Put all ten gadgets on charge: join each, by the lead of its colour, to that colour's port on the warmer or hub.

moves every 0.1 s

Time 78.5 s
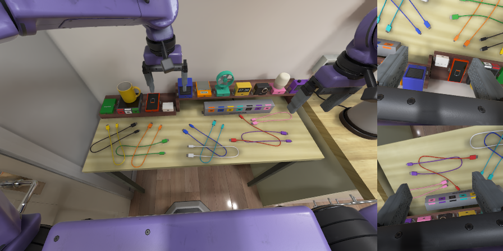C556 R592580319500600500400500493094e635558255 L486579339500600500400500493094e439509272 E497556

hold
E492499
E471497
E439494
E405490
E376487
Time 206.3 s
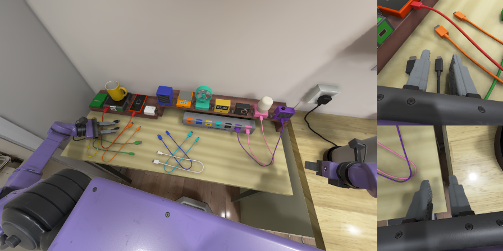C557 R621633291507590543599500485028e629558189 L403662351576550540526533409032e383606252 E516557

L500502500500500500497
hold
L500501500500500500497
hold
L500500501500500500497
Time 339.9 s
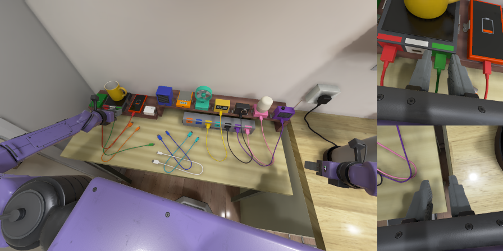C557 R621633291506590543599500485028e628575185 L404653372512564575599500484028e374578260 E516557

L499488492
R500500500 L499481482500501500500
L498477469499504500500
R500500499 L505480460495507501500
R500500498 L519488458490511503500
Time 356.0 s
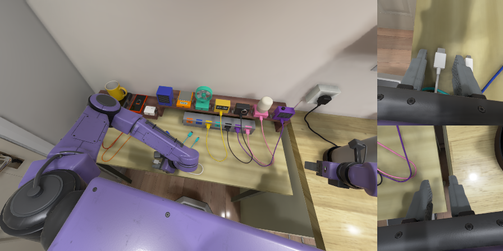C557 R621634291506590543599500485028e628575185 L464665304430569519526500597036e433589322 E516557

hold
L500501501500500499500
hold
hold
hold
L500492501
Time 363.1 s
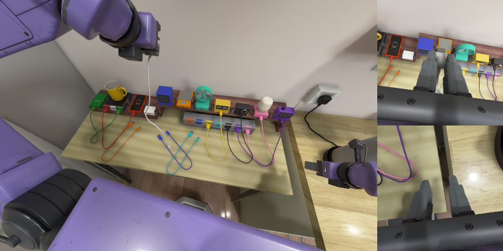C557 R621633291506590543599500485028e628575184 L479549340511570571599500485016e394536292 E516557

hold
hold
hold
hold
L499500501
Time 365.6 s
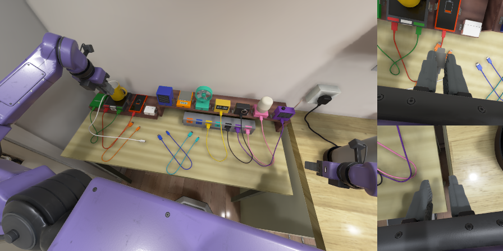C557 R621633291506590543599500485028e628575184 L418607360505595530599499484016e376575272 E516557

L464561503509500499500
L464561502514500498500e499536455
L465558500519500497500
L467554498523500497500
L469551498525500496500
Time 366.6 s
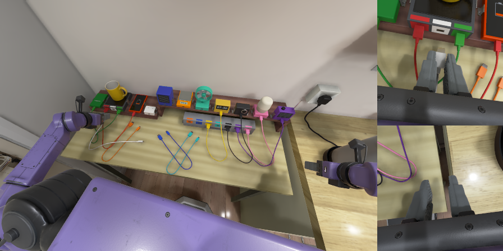C557 R621633291506590543599500485028e628576185 L394650361511571569599500485016e384605240 E516557

L499513509
L500507506
hold
hold
hold
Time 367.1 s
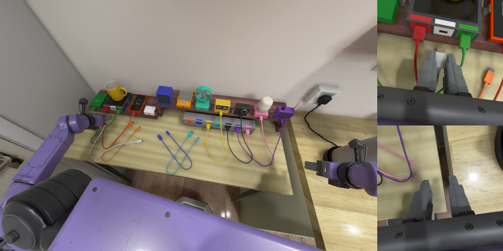C557 R621633291506590543599500485028e628575184 L394654364511570571599500484016e385607241 E516557

hold
hold
hold
hold
hold
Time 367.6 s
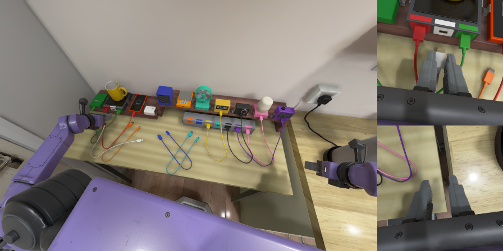C557 R621633291506590543599500485028e628575184 L394653364511570571599500484016e385607241 E516557

hold
hold
hold
hold
hold
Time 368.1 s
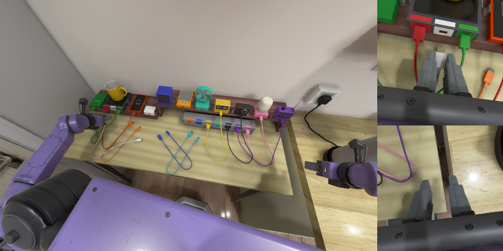C557 R621633291506590543599500485028e628575184 L394653364511570571599500484016e385607241 E516557

hold
hold
hold
hold
hold
L501500505
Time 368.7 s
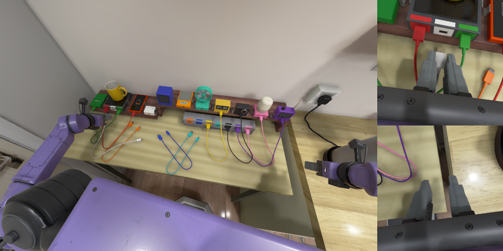C557 R621633291506590543599500485028e628575184 L394653364511570571599500484016e385607241 E516557

L501500509
L502500513
L501500514
L502500513
L501500511
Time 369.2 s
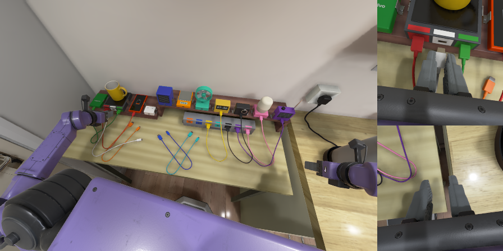C557 R621633291506590543599500485028e628575184 L395654369511570571599500484016e384607246 E516557

L502500509
L501500507e501503507
L501499507
L501500507501500499500
L502500509
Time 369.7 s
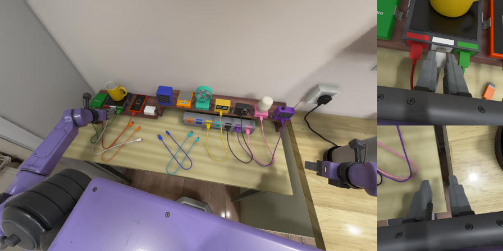C557 R621633291506590543599500485028e628576185 L395653372511569571599500484016e384607249 E516557

L502500512502500499500
L502500515
L502500517
L502501516504500500500
L501501514506500500500
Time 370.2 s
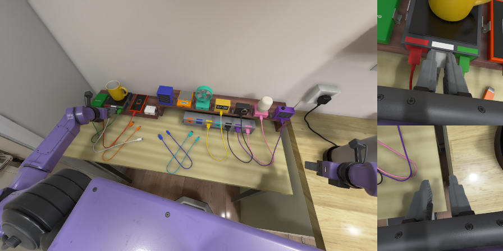C556 R621633292506590544599500485028e628576186 L395654375512569571599499485016e384607254 E516557

L501501513507500500500
L502501513
R500501504
hold
hold
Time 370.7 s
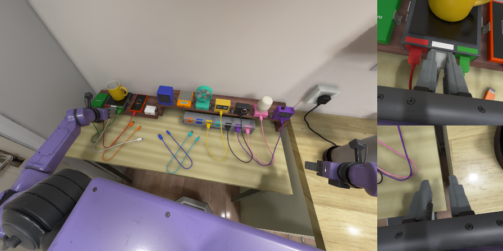C556 R621633292506590544599500485028e628576186 L396654375512567573599500485016e385608253 E516557

L502500514
R501502505 L501500510502500500500
L500500504498500501500
L500499501497500501500
hold
L501500501499501500512
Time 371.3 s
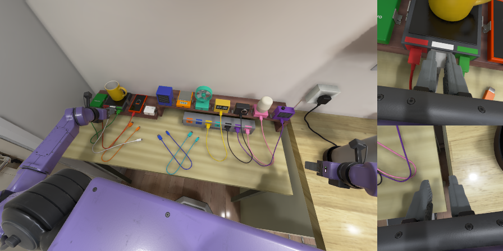C557 R621633291506590543599500485028e628576184 L395653373511570571599500485016e384607251 E516557

R499500501 L500500501
hold
R499500502 L499500499500500500500
L499496496
L498488492
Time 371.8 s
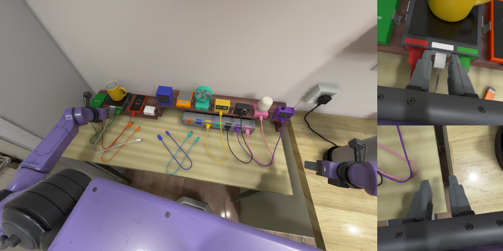C557 R621633291506590543599500485028e628575185 L395653373511570571599500484028e383606251 E516557

L498481483500501500500
L498476471500503500500
R500500499 L507480460500508500500
L522489453500513500500
R501500498 L539497454500518500500e502487463
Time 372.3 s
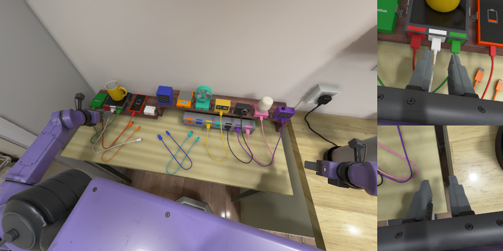C557 R621633291506590543599500485028e628575185 L397646362516570570598500478028e383604239 E516557

L549503460500522500500e499485474
L552504468500524500500
L549505474500525500500
L543504478500526499500
L536504479500526499500
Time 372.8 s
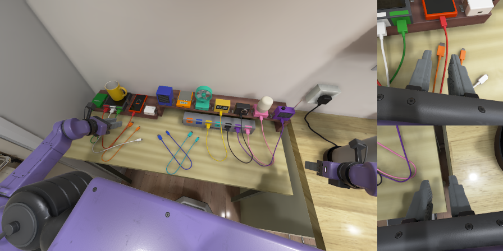C557 R621633291506590543599500485028e628576184 L416647348537570562586501448028e382599232 E516557

L530505479499526499500
L525506478499526500500
L522506478500525500500
L519506478500525500500
L518507479500525500500
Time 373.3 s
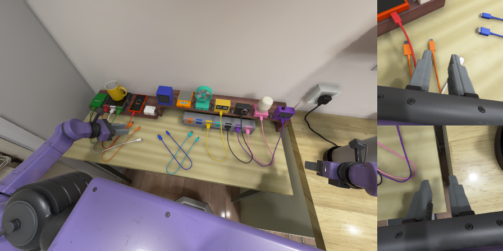C557 R621633291506590543599500485028e628576184 L426649340556570545562500422028e381596234 E516557

L516508479500525500500
L513509482500524500500
L510510486500521499500
L507510491500516499520
L503509495500511500500
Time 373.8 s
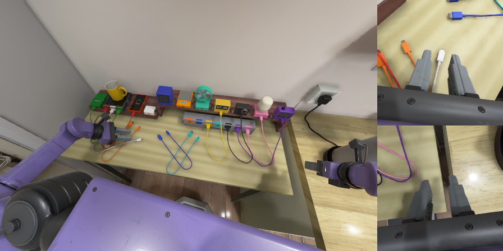C557 R621633291506590543599500485028e628576184 L432653333567569525535500406043e378594239 E516557

L501507498500507500500
L500505499500505500500
hold
hold
hold
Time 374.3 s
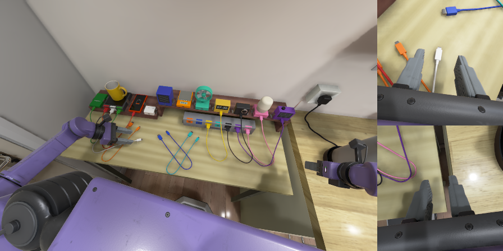C557 R621633291506590543599500485028e628576184 L432655332569569520527500404048e378593242 E516557

hold
L505503502500500501497
L510507503500501501500
L515513504
L516517504500502500497
L512518503
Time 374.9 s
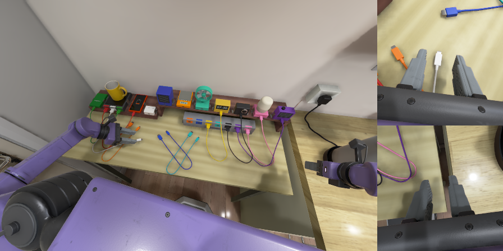C557 R621633291506590543599500485028e628576184 L436658333569570519526500403042e378594246 E516557

L506517502500501500497
L502513501
L500509500500500500497
hold
L500502500
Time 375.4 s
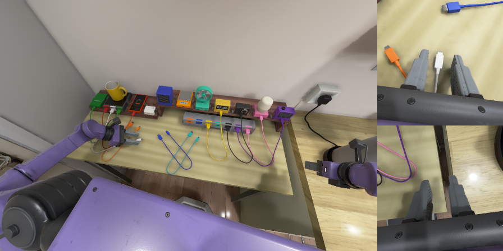C557 R621633291506590543599500485028e628576184 L437664334569570518525500403036e378595249 E516557

hold
L500500500500500500497
L500500500500500500496
hold
L500500500500500500497
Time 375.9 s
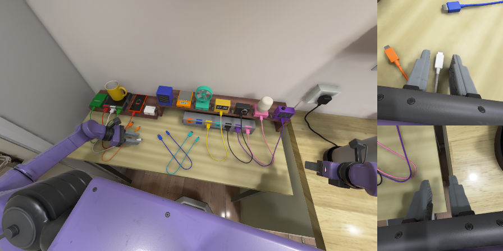C557 R621633291506590543599500485028e628576184 L437664334569570518525500403032e378595249 E516557

hold
L500500500500500500497
hold
L500500500500500500497
hold
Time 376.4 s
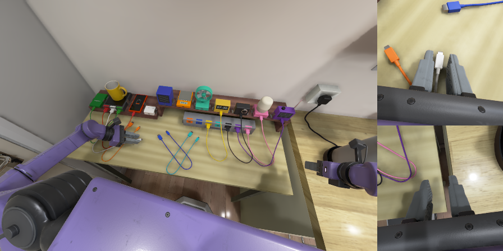C557 R621633291506590543599500485028e628576184 L437664334569570518525500403023e378595249 E516557

L500500500500500500497
hold
L500500500500500500497
hold
L500500500500500500497
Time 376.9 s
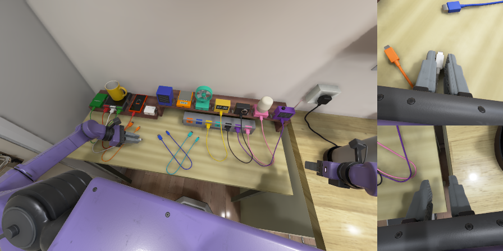C557 R621633291506590543599500485028e628576184 L437664334569570518525500403017e378595249 E516557

hold
L500500499500500500497
hold
L500500500500500500497
hold
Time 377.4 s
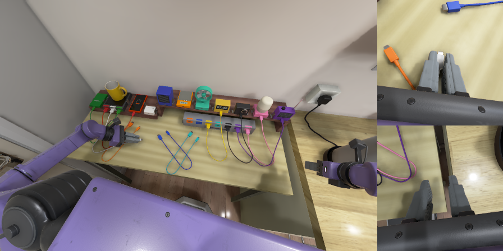C557 R621633291506590543599500485028e628576185 L437664334569570518525500403012e378595248 E516557

hold
L500502500
hold
L500504499
L500505500
L500505500
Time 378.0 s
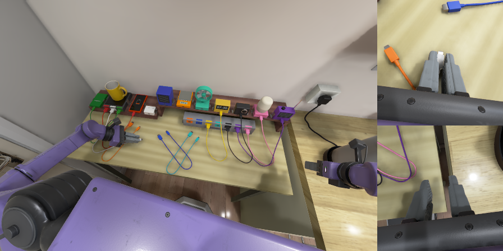C557 R621633291506590543599500485028e628576185 L437664334569570518525500403012e378595249 E516557

L500506500
hold
hold
hold
L500504500499500500494
L500503500499500501494
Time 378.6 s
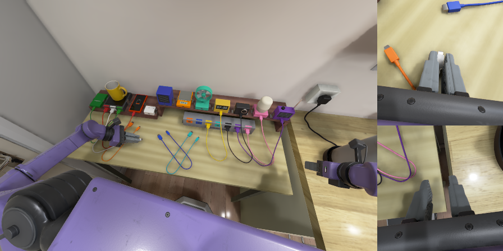C556 R621633291506590543599500485028e628576185 L437664334570569518525500403011e378595249 E516557

L500503500499500501494
hold
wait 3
L500495500500498500500
L500488500500496500500
L500482500500492500500
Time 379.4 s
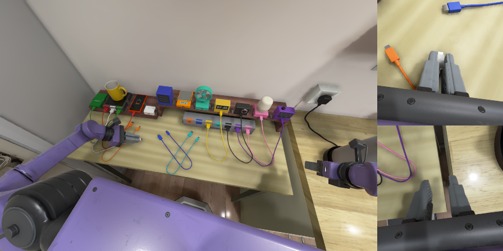C557 R621633291506590543599500485028e628576184 L437663334569570519527500404011e378595247 E516557

L500480501500487500500
L501481502500482500500
L502483505500479500500
L503486509500478500500
L504489512500477500500
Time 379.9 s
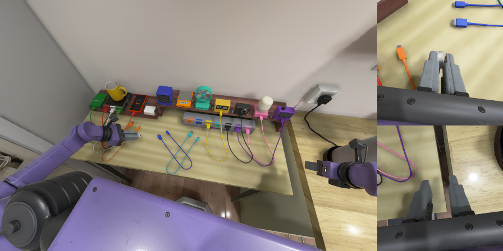C557 R621633291506590543599500485028e628576185 L438656335562570535549500413011e379595239 E516557

L506491514500477500500
L507492516500477500500
L508493517500477500500
L508493517500477500500e506514501
L508493518500477500500
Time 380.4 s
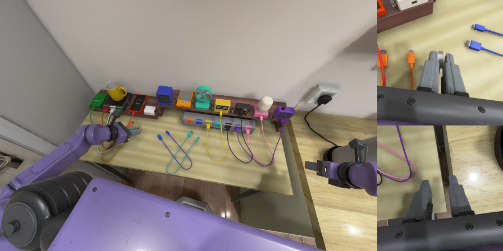C557 R621633291506590543599500485028e628576185 L440653342548570552574500432011e380597238 E516557

L508493518501477499500
L508494518501477499500
L507494518501476500500
L507495518500476500500e512525516
L507497519500477500500e509519523
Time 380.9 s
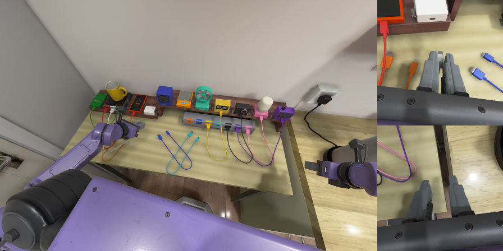C557 R621633291506590543599500485028e628576185 L444650349529570565592500460011e385608241 E516557

L506502519500480500500e508517524
L504506518501483500500e510517522
L502509515500487500500e508514518
L501509511500491500500e505508515
L501507507500495500500e500501512
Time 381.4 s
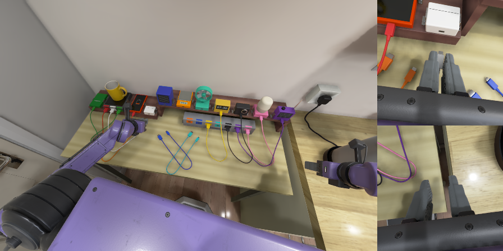C557 R621633291506590543599500485028e628576184 L445652356513570570598500482011e388614249 E516557

L500505504500497500500e497496510
hold
L500501501
hold
hold
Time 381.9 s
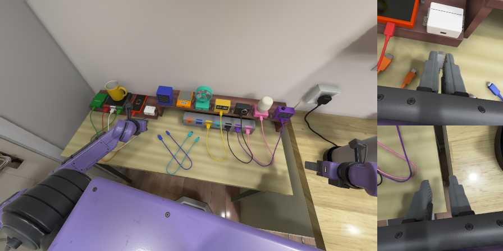C557 R621633291506590543599500485028e628576184 L445654357511570571599500485011e388613252 E516557

hold
L501500505
L501499510
L502499515
L502499516
L502499515
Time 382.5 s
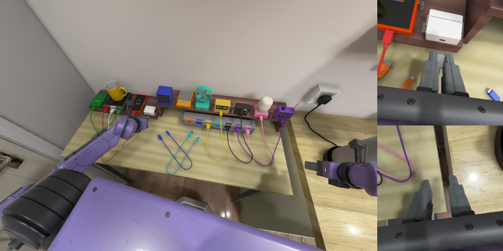C557 R621633291506590543599500485028e628576184 L446654361511570571599500485011e388613256 E516557

L502500513
L501499510
L501500508
L501500507501500500500
L501500507
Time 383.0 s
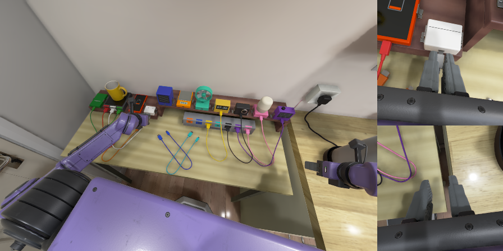C557 R621633291506590543599500485028e628576184 L447654365511570571599500485011e389614260 E516557

L502500509502500500500
L502500512
L502500515
L502500517
L502500516504500499500
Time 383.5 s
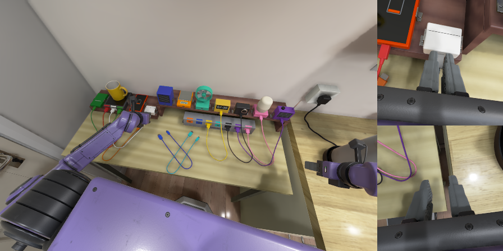C556 R621633292506590544599500485028e628576186 L447654368511570570599500485011e390615264 E516557

L501500514507500499500
L501500514508500499500
hold
hold
hold
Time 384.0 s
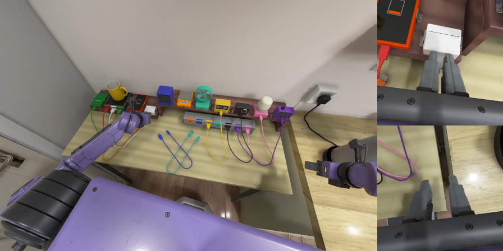C556 R621633292506590544599500485028e628576186 L447654368511568573599500485011e391616263 E516557

R492503507497501500500 L501500508501500500500
R483505511495502500500 L500500502498500501500
R470507517491504501500 L500500500
R459509519489505502500 L501500500499501500517
R448510521487506503500 L500500500
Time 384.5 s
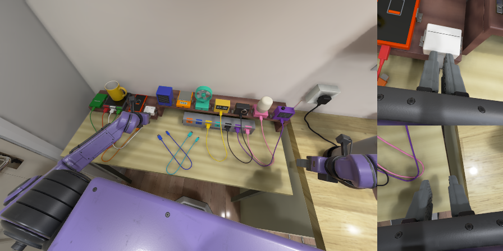C557 R613635294507593536598500482028e633573195 L447653366510570571599500485013e389614261 E516557

R441510523486506503500 L500499500
R437509525487507503500 L498492496500500500500
R434508525489507503500e502487589 L497484490e494493493
R433506524493507502500 L494477477
R432504522497507502500 L490474464499500500500
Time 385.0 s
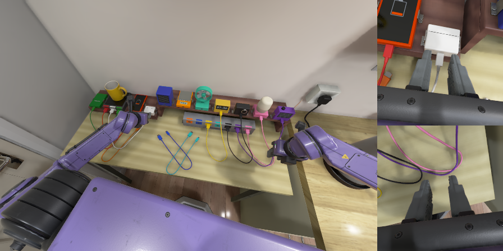C557 R588639304506598519596499472028e636567229 L446649363511570571599500485028e387612259 E516557

R433502522501507501500 L479472456496500500500e483477460
R434500521504507500500 L466471454493500501500e487476452
R434500522506507499500 L455471458490500502500e491477449
R434499522507507498500 L448470461488500503500e496479451
R433501523508507497500 L445470463487500503500e499481454
